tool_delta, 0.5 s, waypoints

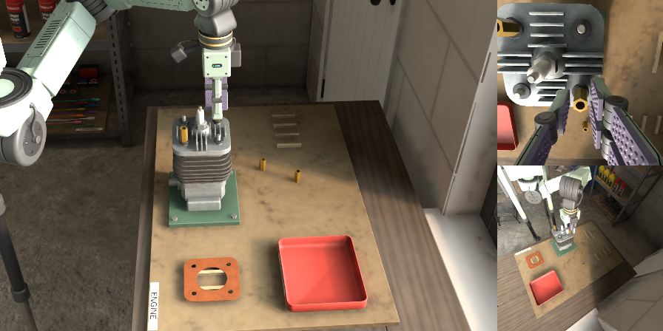R -51 771 1108, 0 100 -1, -9 1 100, 21. Base. Camera 1005, 1 64 77, 100 -2 0

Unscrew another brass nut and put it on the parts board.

R500500500500500500479 B500500500
